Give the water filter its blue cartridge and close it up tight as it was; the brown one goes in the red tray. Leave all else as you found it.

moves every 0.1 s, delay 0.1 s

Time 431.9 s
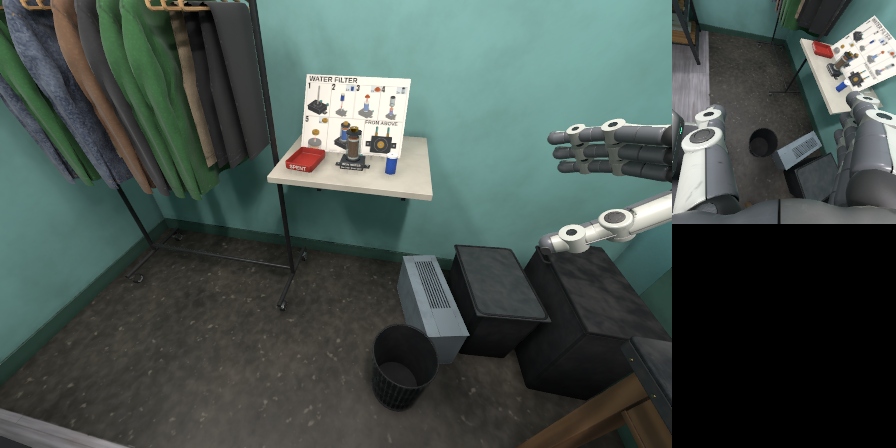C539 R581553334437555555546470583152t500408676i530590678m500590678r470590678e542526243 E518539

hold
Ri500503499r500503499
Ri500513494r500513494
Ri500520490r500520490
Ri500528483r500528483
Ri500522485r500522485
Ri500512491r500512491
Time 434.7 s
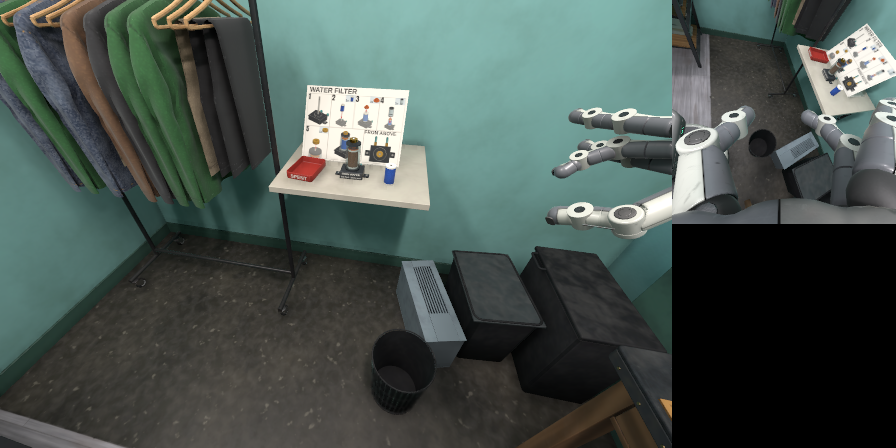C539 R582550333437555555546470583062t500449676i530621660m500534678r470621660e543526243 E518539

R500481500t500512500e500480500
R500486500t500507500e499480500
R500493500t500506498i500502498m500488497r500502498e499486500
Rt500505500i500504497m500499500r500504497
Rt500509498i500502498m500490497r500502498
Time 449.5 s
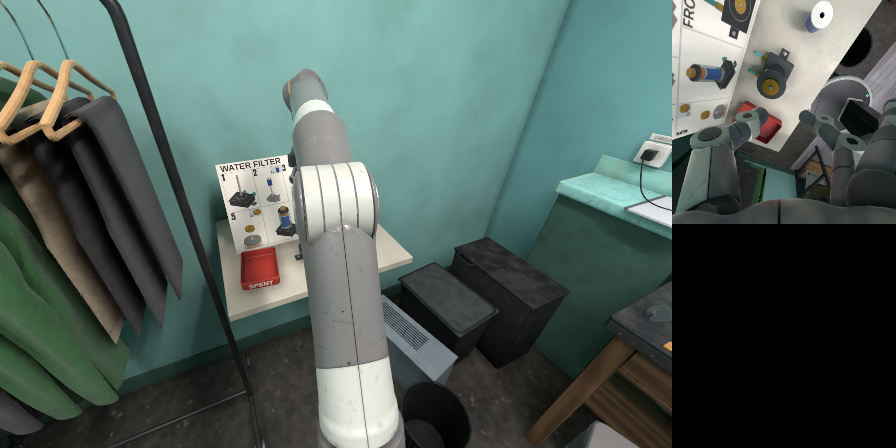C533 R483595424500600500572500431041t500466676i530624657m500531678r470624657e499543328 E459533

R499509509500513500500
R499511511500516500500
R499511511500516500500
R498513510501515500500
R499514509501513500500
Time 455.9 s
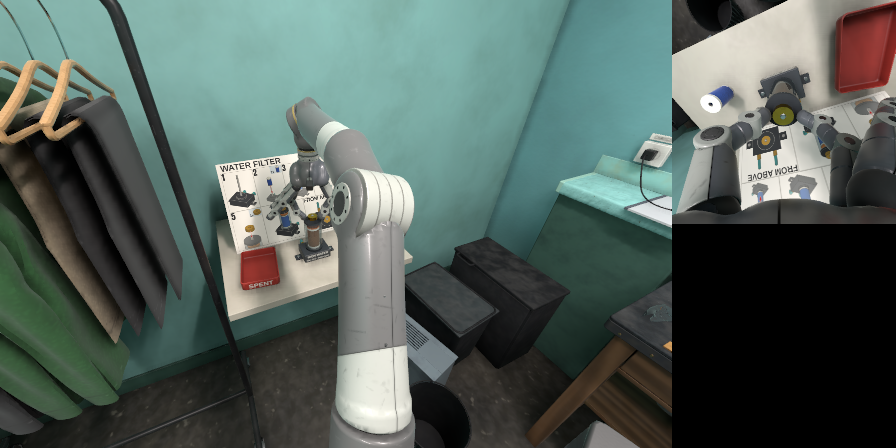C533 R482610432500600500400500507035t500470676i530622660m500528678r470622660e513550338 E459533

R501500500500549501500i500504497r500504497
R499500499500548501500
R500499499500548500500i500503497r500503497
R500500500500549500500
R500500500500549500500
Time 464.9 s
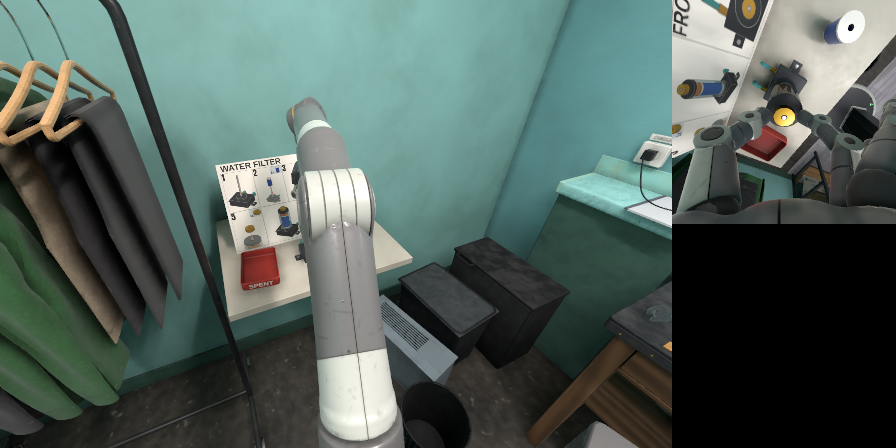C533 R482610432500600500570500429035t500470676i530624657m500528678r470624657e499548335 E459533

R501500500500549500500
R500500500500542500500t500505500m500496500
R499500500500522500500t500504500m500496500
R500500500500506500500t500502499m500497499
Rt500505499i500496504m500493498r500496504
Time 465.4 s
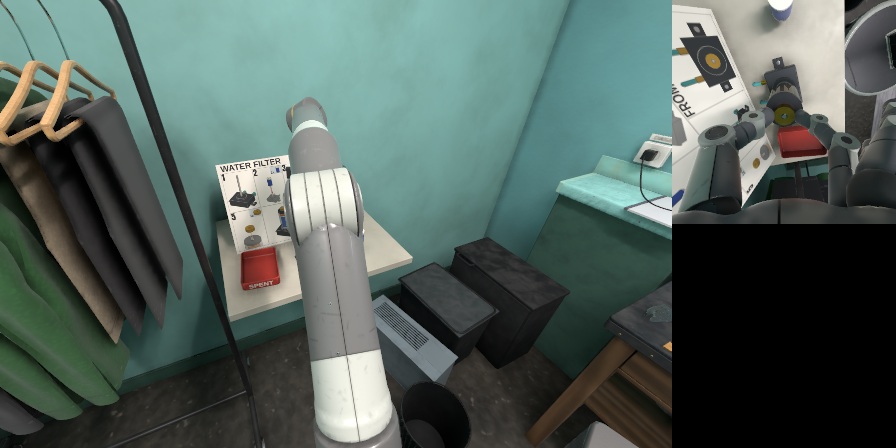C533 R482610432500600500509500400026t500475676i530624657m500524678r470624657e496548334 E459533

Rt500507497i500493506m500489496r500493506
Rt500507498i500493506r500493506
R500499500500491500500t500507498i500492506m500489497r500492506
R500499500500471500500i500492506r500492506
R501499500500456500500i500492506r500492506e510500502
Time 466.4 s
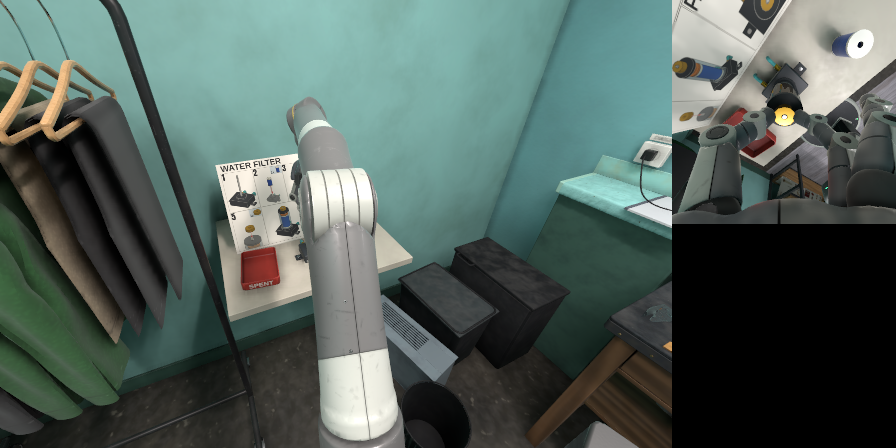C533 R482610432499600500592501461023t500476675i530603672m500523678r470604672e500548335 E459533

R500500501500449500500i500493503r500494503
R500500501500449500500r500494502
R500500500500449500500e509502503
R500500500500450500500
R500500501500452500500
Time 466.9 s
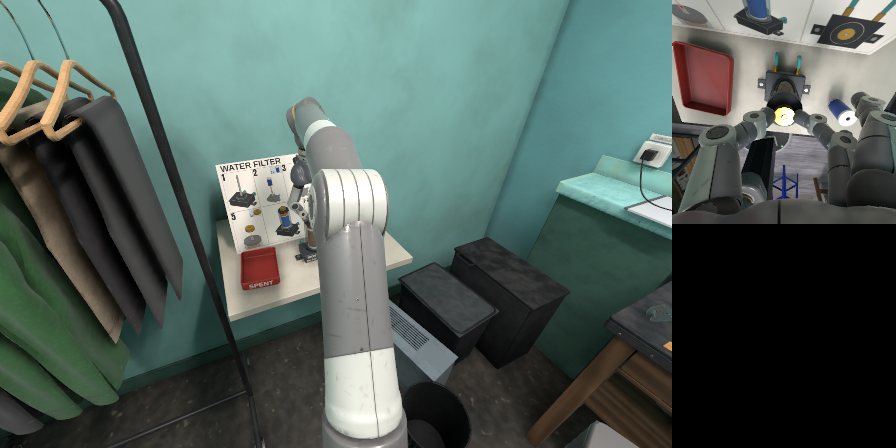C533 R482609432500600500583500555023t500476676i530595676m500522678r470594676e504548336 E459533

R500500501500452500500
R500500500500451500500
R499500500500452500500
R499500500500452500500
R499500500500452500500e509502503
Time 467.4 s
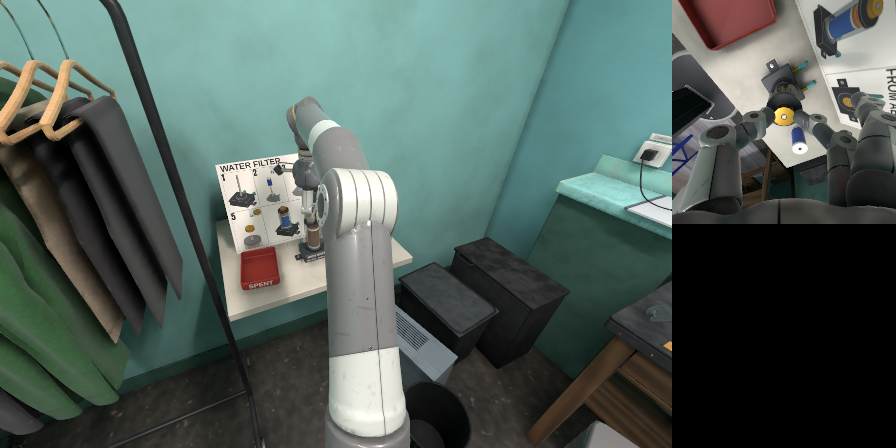C533 R482609432500600500505500600023t500476676i530595676m500522678r470594676e507549337 E459533

R499500500500452500500
R499500500500451500500
R499500500500451500500
R499500500500452500500
R499500500500452500500
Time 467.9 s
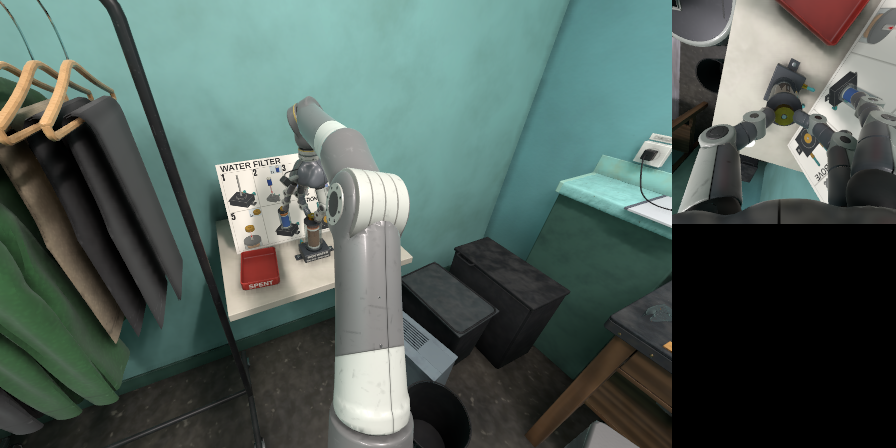C533 R482609432500600500422500563023t500476676i530595676m500522678r470594676e511550338 E459533

R499500500500452500500
R500500500500452500500
R500500500500452499500e508503503
R500501500500452499500
R500501500500451500500
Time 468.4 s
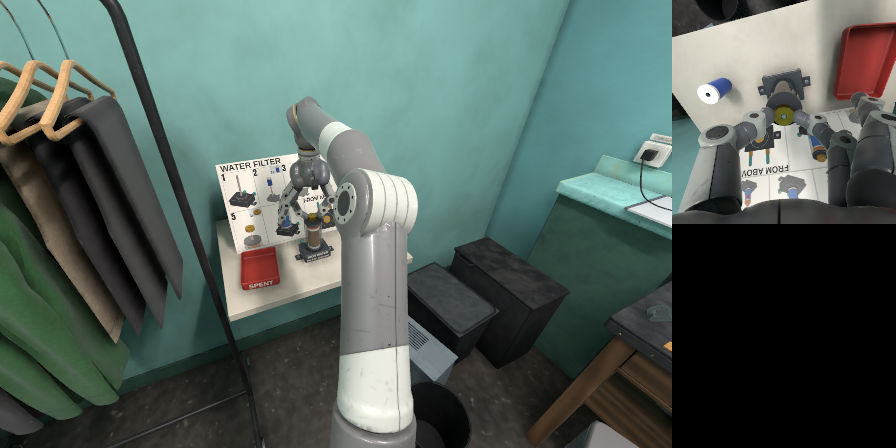C533 R482609432500600500403500475023t500476676i530595676m500522678r470594676e514551339 E459533

R500500500500457500500t500505499m500493498
R500500500500473500500t500501500m500498500
R500500500500488500500t500499500m500501500
Rt500498500m500502500
R500501500t500496500m500503500
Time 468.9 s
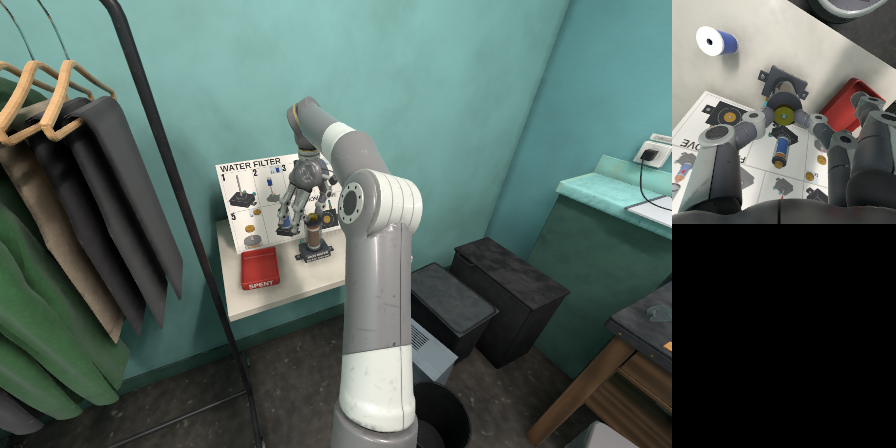C533 R482609432500600500431500428025t500475676i530595676m500523678r470594676e516552340 E459533

Rt500496500m500504500
Rt500496500i500505498r500506498
Ri500517491r500518491
R500499500500506500500i500520488r500518490
R500500500500525500500i500518488m500501500r500516490
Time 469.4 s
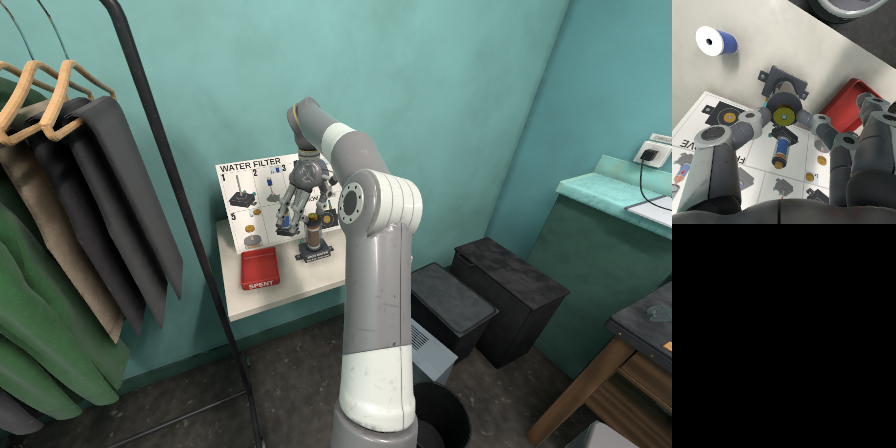C533 R482610432500600500429500429034t500470676i530605671m500527678r470605671e516552340 E459533

R500500500500542500500i500514490r500514489
R499500499500548500500i500509493r500511491
R499499499500549500500i500505495r500508494
R500500500500549500500e497499499
R500500500500549500500i500503497
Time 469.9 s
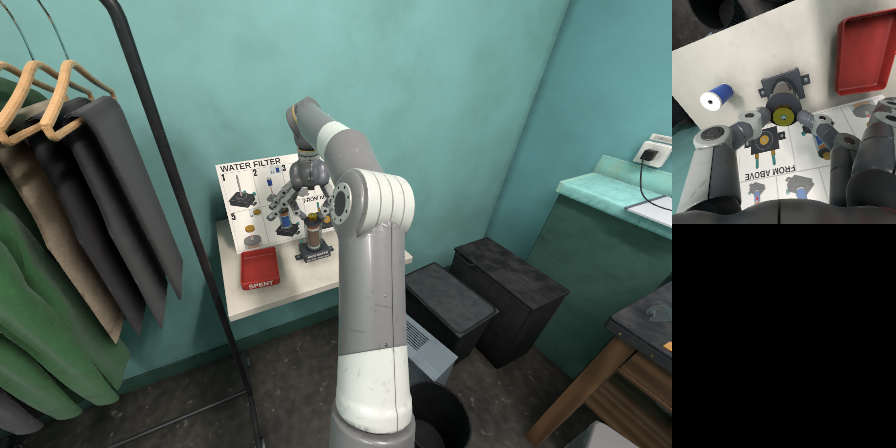C533 R482609432500600500400500503035t500470676i530620661m500528678r470624657e513550339 E459533

R501500500500549500500i500503497
R500499500500548500500i500503497
R500500500500548501500
R500500500501548501500i500503497
R500499500500548500500i500503497
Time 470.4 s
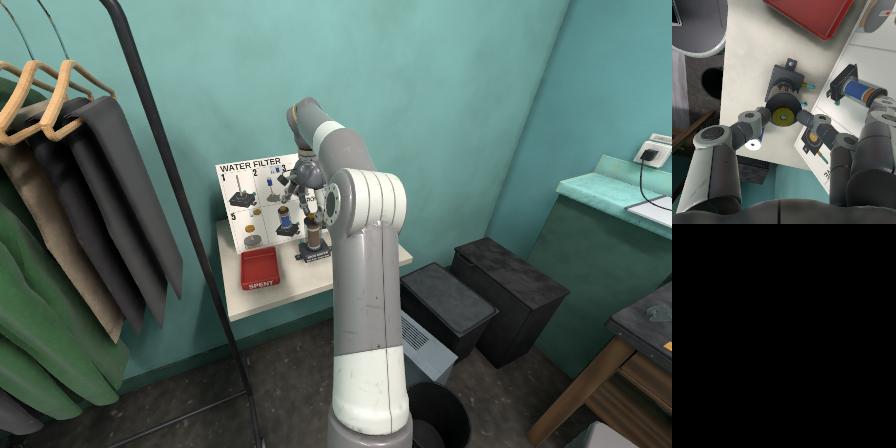C533 R482610432500600500444500583035t500470676i530617663m500528678r470624657e510550338 E459533

R500500500500549500500e497500500
R500501500500549500500i500505496
R501500499500548500500i500506495
R499499500500548500500
R500500500500549500500i500505496
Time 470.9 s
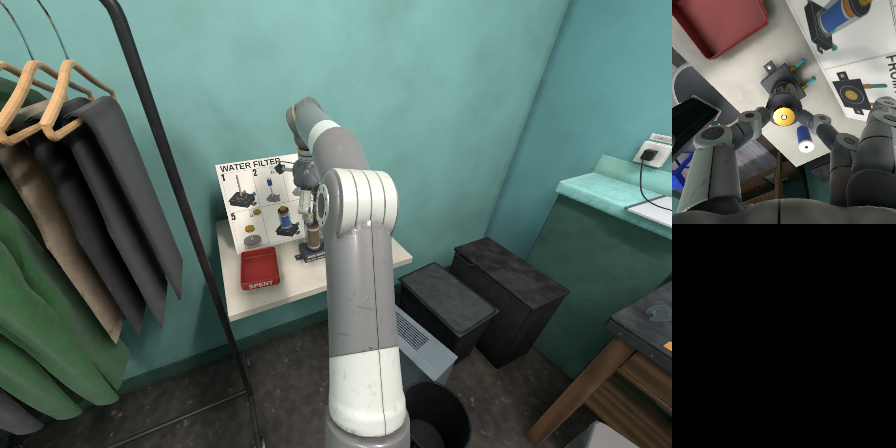C533 R482610432500600500534500594035t500469676i530618663m500528678r470624657e507549337 E459533

R501500500500549500500i500505496
R500499500501548501500i500505496
R499500500501548500500i500504496
R500500499500549500500
R499500500500549500500i500503497e497500500
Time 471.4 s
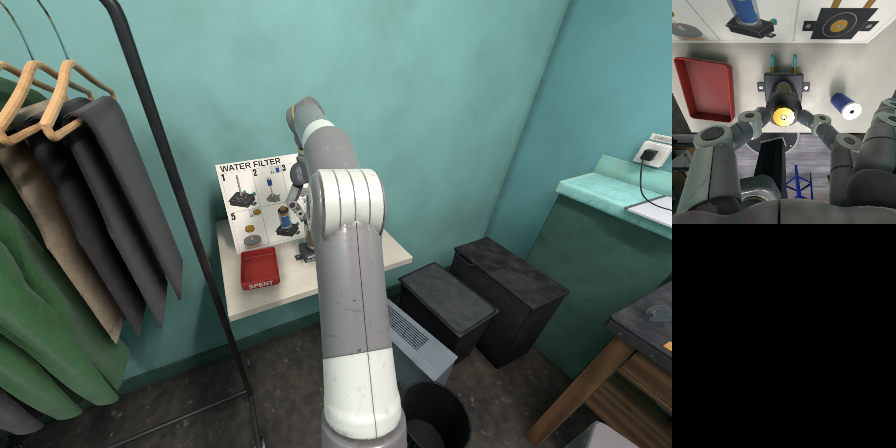C533 R482610432500600500596500527035t500469676i530622659m500528678r470624657e503548335 E459533

R500500500500549500500i500503497
R501500500500548501500
R499500500500548501500
R500500500500548500500
R500500500500549500500t500503500m500497500
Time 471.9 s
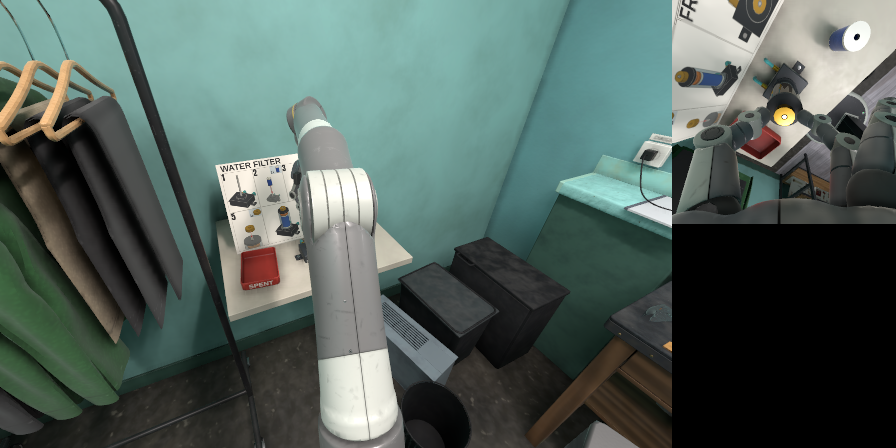C533 R482609432499600500578501437035t500469676i530620661m500528678r470624657e500548335 E459533

R500500500500549500500t500505500m500495500
R500500500500549500500t500505500m500495500
R500500500500535500500t500505500m500495500
R500500500500514500500t500502499i500503497m500496498
Rt500504498i500500499m500492497r500496503
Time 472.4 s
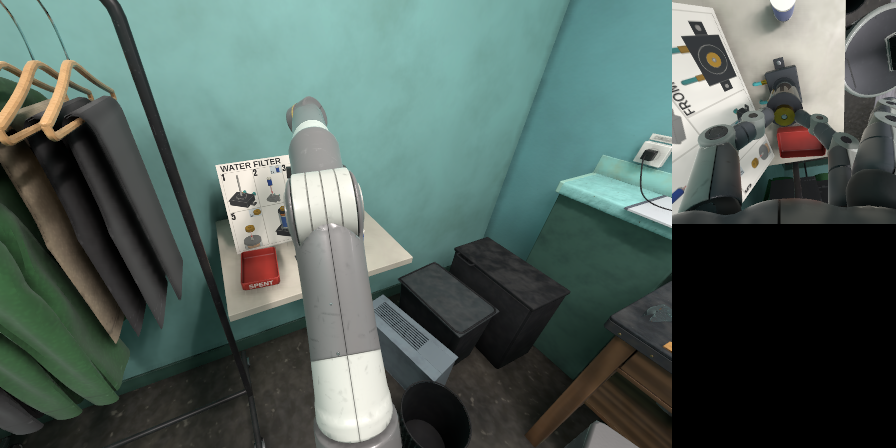C533 R482609432500600500510500401026t500474676i530620661m500524678r470624657e496548334 E459533

Rt500506497i500496503m500489496r500492507
Ri500494505
Rt500506498i500495504m500489496r500492506
R501499500500485500500i500497502m500489497r500492506
R500499500500463500500i500497502r500492506
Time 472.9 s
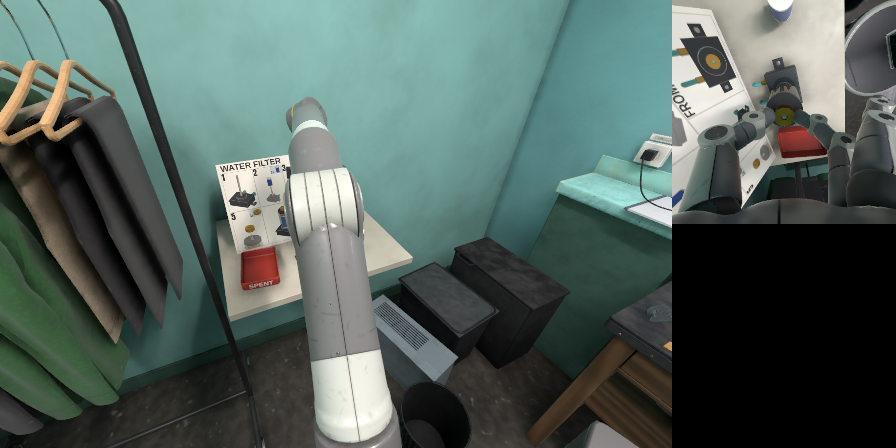C533 R482610432500600500513500401024t500476675i530612668m500523677r470615665e496548334 E459533

R500499500500452500500r500492505e510500502
R500499500500450500500i500497502r500494504
R500499500500449500500
R500499500500449500500r500496502
R500499500500449500500r500498501
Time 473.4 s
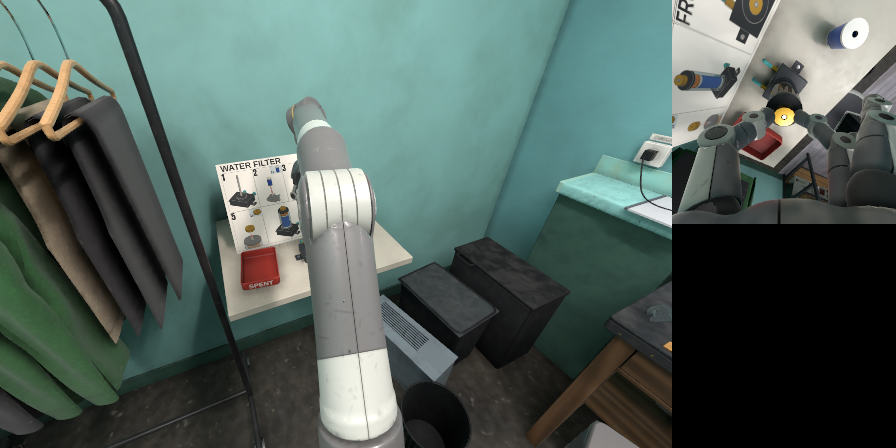C533 R482610432500600500587500451024t500476675i530608671m500523678r470606671e500548335 E459533

R500499500500449500500r500498501
R500499500500449500500r500497501
R500500500500450500500e510500502
R500500500500450500500r500497501
R500499500500451500500r500496502
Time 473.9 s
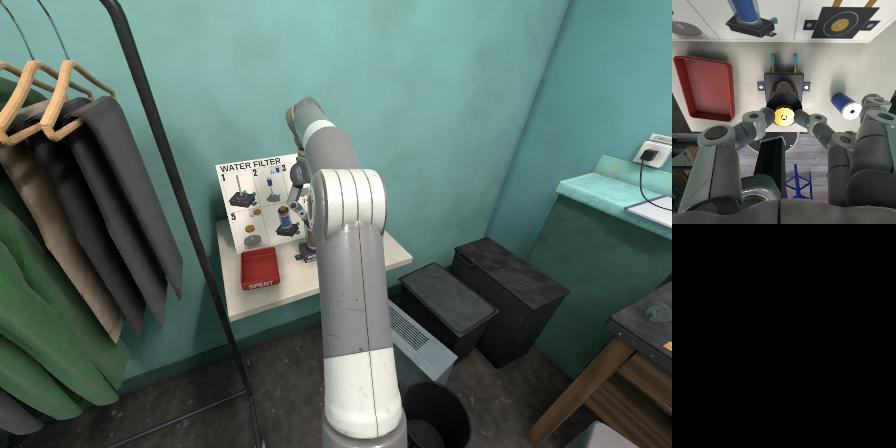C533 R482610432500600500589500545023t500475675i530607671m500522678r470600674e504549336 E459533

R500500500500452500500r500495502
R500500500500452500500
R500500500500451500500
R500500500500451500500
R500500500500452500500
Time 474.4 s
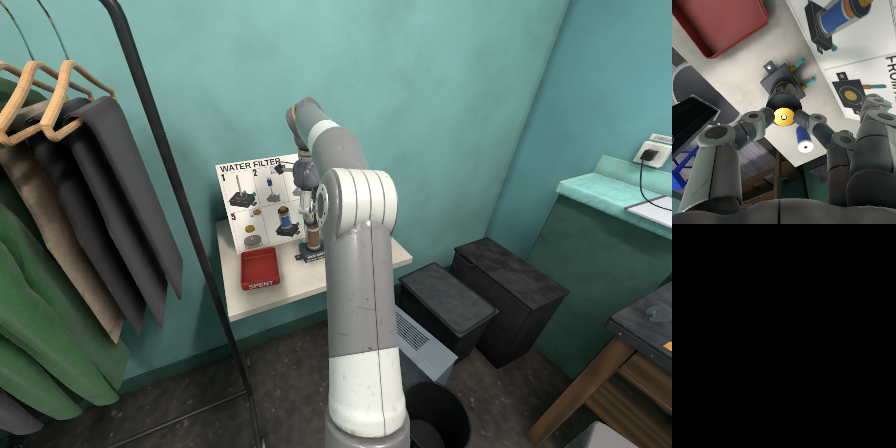C533 R482610432500600500515500599023t500475675i530607671m500522678r470595676e507549336 E459533

R500500500500452500500e508503504
R500500500500452500500
R500500500500452500500
R499500500500452499500
R500500500500452499500
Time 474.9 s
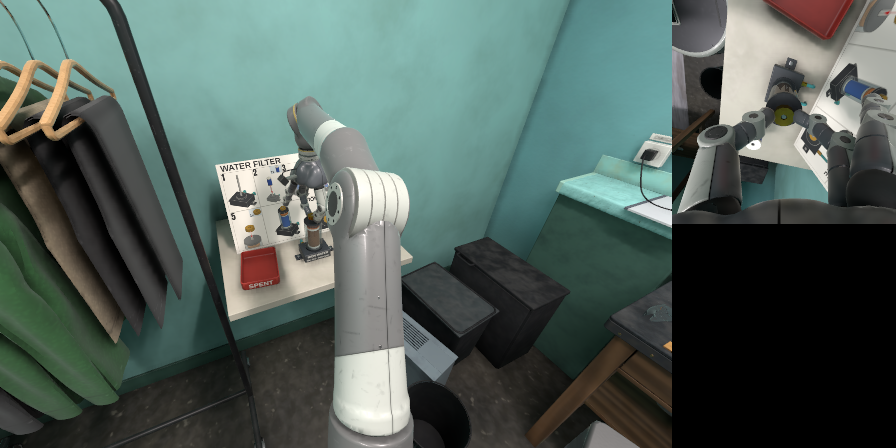C533 R482609432500600501430499571023t500475675i530607671m500522678r470595676e511549337 E459533

R500500500499452500500
R500500500499452500500
R500500500500452500500e508502503
R500500500501452500500
R500500500500452500500
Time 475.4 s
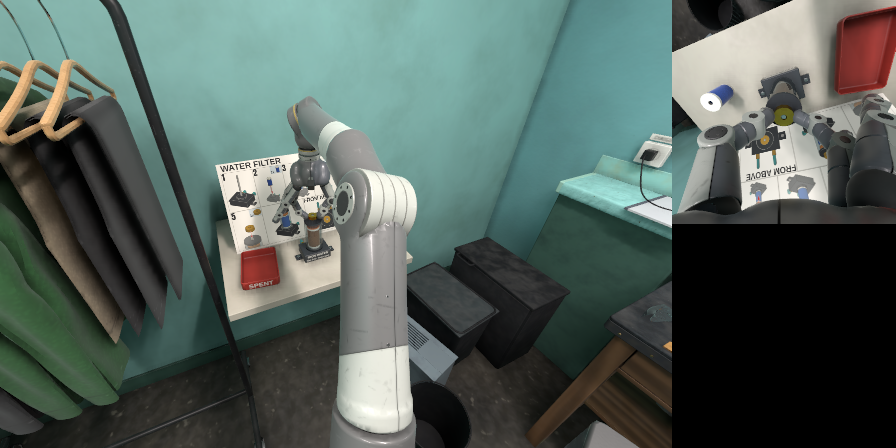C533 R482610432499600500401499486023t500475675i530607671m500522678r470595676e514551339 E459533

R500500500500452499500r500499500
R500500500500463499500t500503499m500495498
R500500500500480500500t500499500m500501500r500501500
R500500500500492500500t500498500m500501500r500501500
Rt500497500m500503500
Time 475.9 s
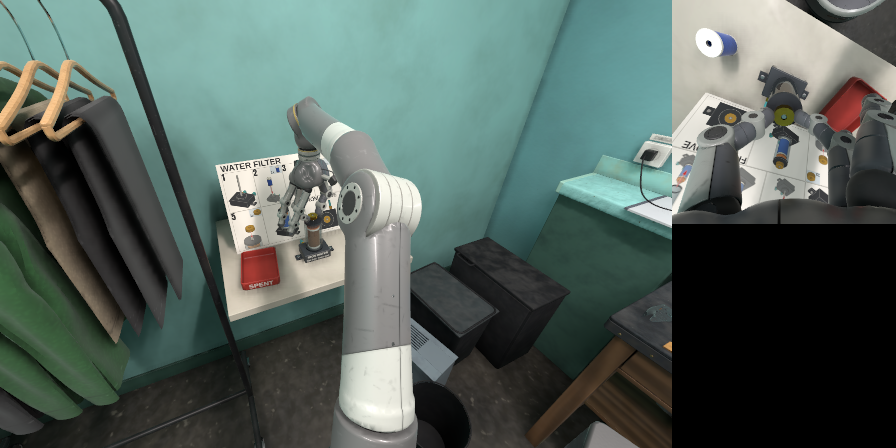C533 R482610432500600500430500429026t500474675i530607671m500523678r470595676e515551340 E459533

Rt500496500m500503500
hold
R500500500i500506495m500503500r500511494
R500500500500513500500i500510493r500517491
R500500500500534500500i500511492r500517490
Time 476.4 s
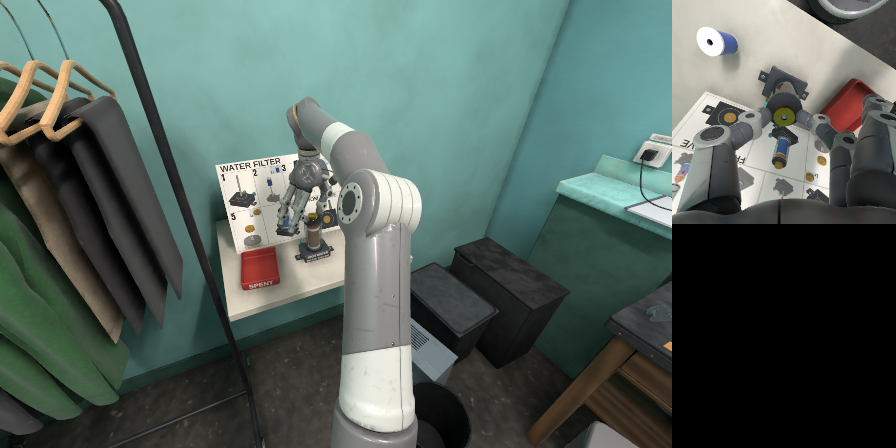C533 R482610432500600500428500430033t500471675i530609669m500527678r470601673e515551340 E459533

R499500500500546500500i500511491r500516489e498499499
R500500500500548500500t500499501r500513490
R501500500500548500500r500510492
R500499500500548501500i500505496
R500499500500549501500
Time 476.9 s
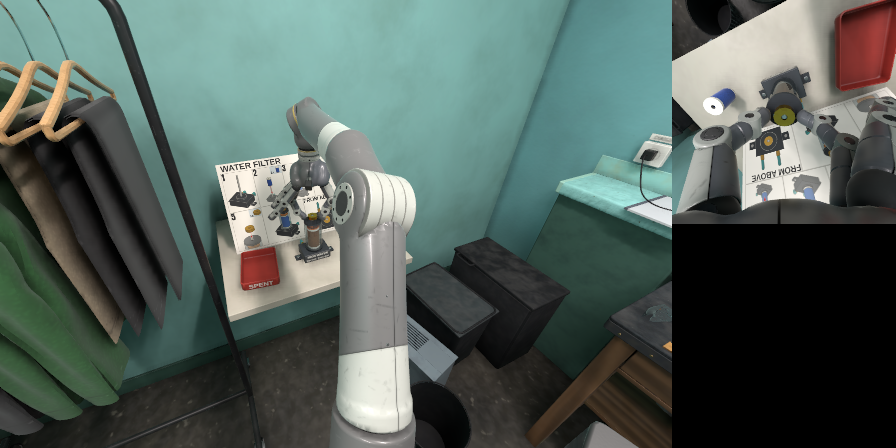C533 R482610432500600500401500511035t500469676i530618663m500528678r470623659e513551339 E459533

R501500500500549500500r500502499
R499500499500548500500i500504496
R499500499500548500500e497499498
R500500500500548500500i500503497
R501500500500549500500i500503497
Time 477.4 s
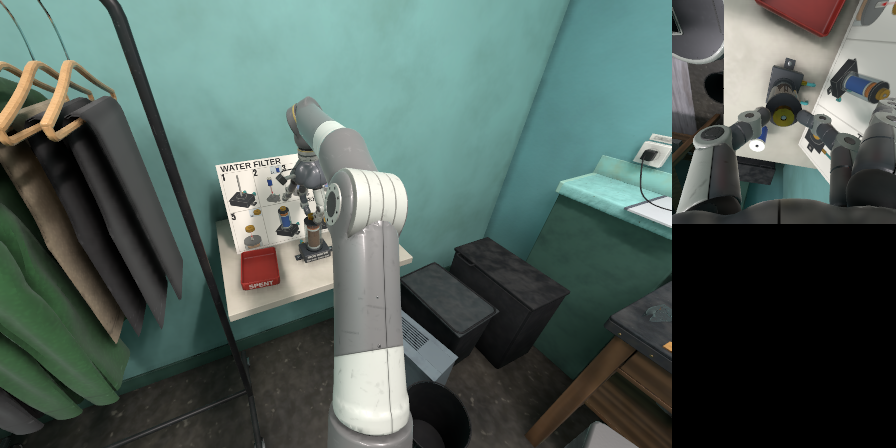C533 R482610432500600500450500587036t500469676i530621660m500528678r470623658e510550338 E459533

R500499500500549500500r500502498
R500500500500548500500
R500500500500548501500i500503497
R500500500500548500500
R500499500500549500500
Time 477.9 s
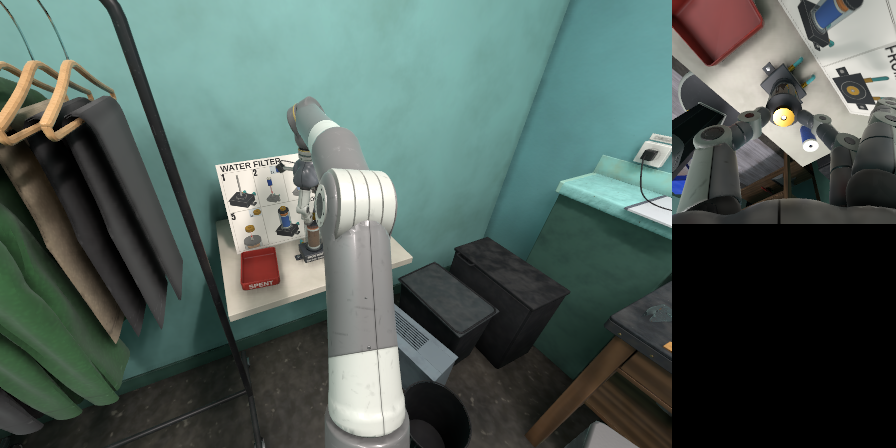C533 R482610432500600500542500591036t500469676i530620661m500528678r470623659e507549337 E459533

R499500500501549500500i500503497e497499498
R500500500501548500500
R501500500500548500500i500503497
R500500500500549500500i500506494
R499500500500549500500
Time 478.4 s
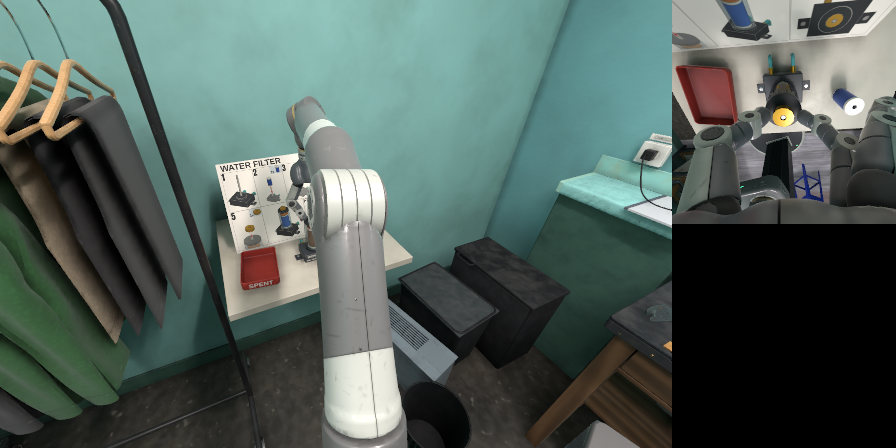C533 R482609432500600500598500519036t500469676i530618663m500528678r470623659e504549336 E459533

R500499499500548500500
R500500500500548501500
R500500500500548500500
R500500500500549500500
R499500500500549500500t500506500m500495500r500502498e496499499
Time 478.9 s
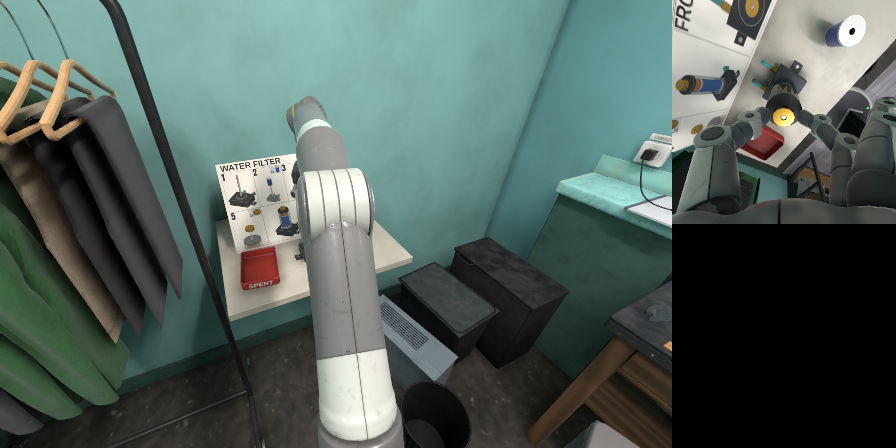C533 R482609432500600500573500432036t500469676i530619662m500528678r470623659e499548335 E459533

R500500500500549500500
R501500500500546500500t500506500
R500500500500527500500t500501500m500499500
R500500500500508500500t500503498i500505496m500495498r500501499
Rt500506498i500501499m500490497r500498502
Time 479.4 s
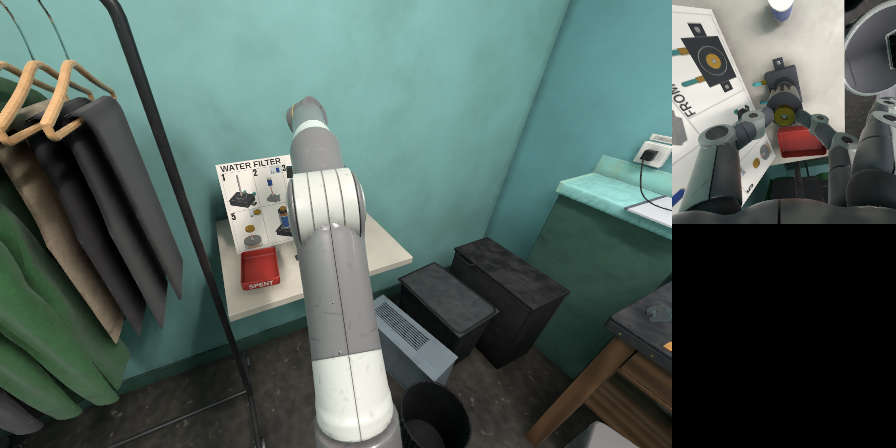C533 R482609432500600500509500400027t500474676i530619662m500525678r470622659e496548334 E459533

Rt500507497i500496503m500488496r500493505
Rt500506498i500492506r500491507
R500499500500495500500t500507498i500493505r500492506
R500499500500476500500i500497502m500489497r500496502
R500499500500458500500i500499500r500499501
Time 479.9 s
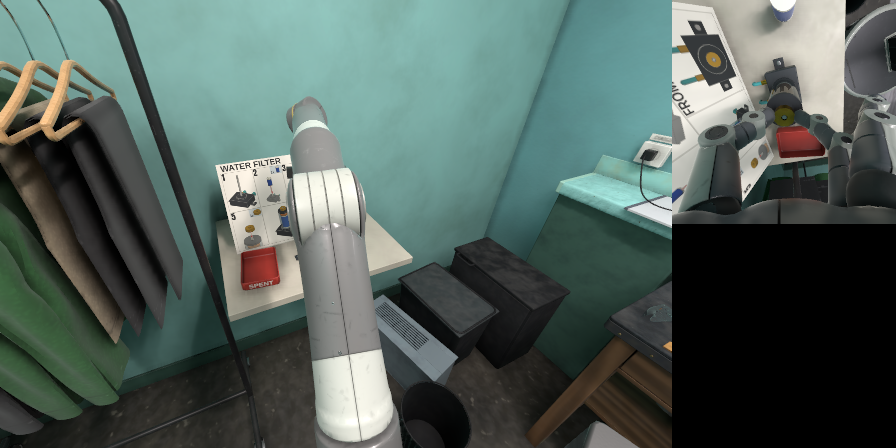C533 R482610432500600500518500402024t500475675i530608670m500523678r470609670e496548334 E459533

R500499500500452500500
R500500500500451500500
R500500500500450500500
R500499500500450500500e510500501
R500499500500451500500
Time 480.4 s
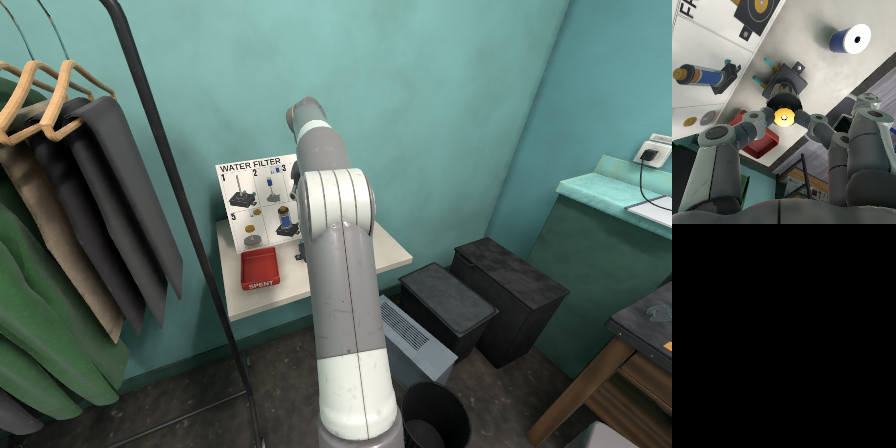C533 R482610432500600500590500456024t500476675i530602674m500523678r470607671e499549335 E459533

R500500500500451500500
R500500500501450500500
R500500500500450500500
R500500500500451500500
R500500500500451500500
